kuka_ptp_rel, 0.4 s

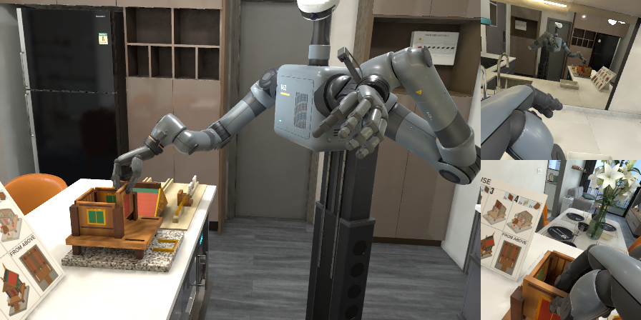R joints 36 28 -47 100 8 -74 90, 644 -31 1111, 21 35 -91, 92 -39 6, 1, tips 17 38 123, 24 57 125, 6 56 124, -14 43 56. L joints -43 40 81 144 -121 78 -96, 329 492 1362, 75 -3 -66, -15 -98 -13, 96, tips 17 13 122, 29 -106 123, 6 -107 125, -18 -107 121. Torso joints 847. Base. Camera 734 1045 1493, -37 -89 -27, -93 37 3

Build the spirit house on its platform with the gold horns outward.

R: PTP_REL {A1 -1.46, A2 -0.26, A3 -1.89, A4 -2.53, A5 -2.11, A6 3.39, A7 2.02}
R: GRIP(0.0)
